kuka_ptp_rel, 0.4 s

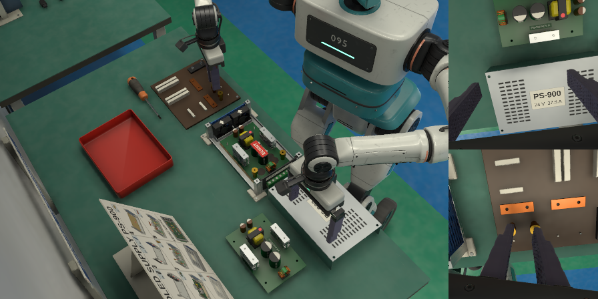R joints 99 92 -96 139 -88 92 -102, 279 -344 76, 0 0 -100, -50 -86 -1, 28. L joints 112 34 -105 84 -72 90 -148, 519 191 167, 0 0 -100, -26 -97 0, 128. Torso joints 300. Base. Camera 1035 475 1267, -40 -43 -81, -65 75 -8

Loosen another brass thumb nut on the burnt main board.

R: PTP_REL {A1 6.76, A2 -16.04, A3 -4.28, A4 -3.45, A5 4.09, A6 -1.18, A7 56.93}
L: PTP_REL {A1 -0.04, A2 0.01, A3 -0.03, A4 0.06, A5 -0.04, A6 -0.07, A7 0.05}
